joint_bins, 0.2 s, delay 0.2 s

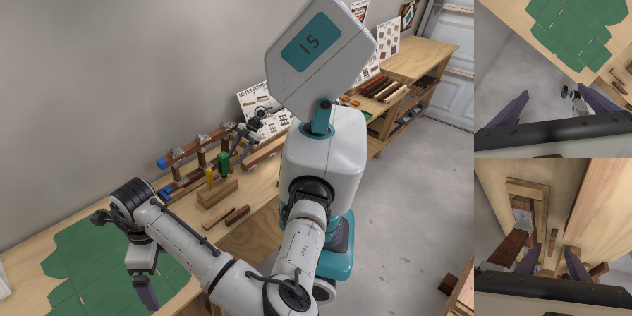R joints 78 84 -109 109 -75 31 -56, 432 -323 93, 36 46 -81, -88 47 -12, 60. L joints 4 110 13 105 114 -101 38, 346 455 383, 0 0 -100, 33 -94 0, 128. Torso joints 382. Base. Camera 63 718 1020, 25 -72 -64, -95 -32 -1

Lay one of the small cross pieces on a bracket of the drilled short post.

119 112 126 117 125 116 133 67 128 128 128 128 128 128 128 255 128 128 128 128
